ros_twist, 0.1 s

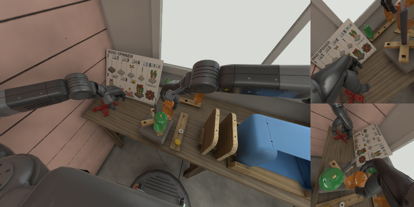R 411 51 982, -2 -1 -100, 65 76 -1, 48, tips 15 14 124, 23 77 125, 6 77 125, -10 42 56, -22 42 51. L 385 306 922, 0 1 -100, -97 26 0, 35, tips 15 -12 124, 15 -81 125, 6 -44 74, -10 -40 66, -22 -39 59. Base. Head 16 48. Camera 91 23 1367, 60 18 -78, 27 -96 -1

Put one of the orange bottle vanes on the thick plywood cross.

right_twist: {linear: {x: -0.036, y: -0.010, z: 0.000}, angular: {x: 0.01, y: -0.05, z: -0.60}}
right_gripper: {position: 0.033}
right_thumb: {thumb_x: 0.000, thumb_y: 0.000, thumb_z: 0.000}
right_index: {index_x: 0.000, index_y: 0.000, index_z: 0.000}
right_middle: {middle_x: 0.000, middle_y: 0.000, middle_z: 0.000}
right_ring: {ring_x: 0.000, ring_y: 0.000, ring_z: 0.000}
right_little: {little_x: 0.000, little_y: 0.000, little_z: 0.000}
left_twist: {linear: {x: 0.000, y: 0.000, z: 0.000}, angular: {x: 0.00, y: 0.00, z: 0.00}}
left_gripper: {position: 0.035}
left_thumb: {thumb_x: 0.000, thumb_y: 0.000, thumb_z: 0.000}
left_index: {index_x: 0.000, index_y: 0.000, index_z: 0.000}
left_middle: {middle_x: 0.000, middle_y: 0.000, middle_z: 0.000}
left_ring: {ring_x: 0.000, ring_y: 0.000, ring_z: 0.000}
left_little: {little_x: 0.000, little_y: 0.000, little_z: 0.000}
cmd_vel: {linear: {x: 0.000, y: 0.000}, angular: {z: 0.00}}
head: {pan: 0.00, tilt: 0.00}
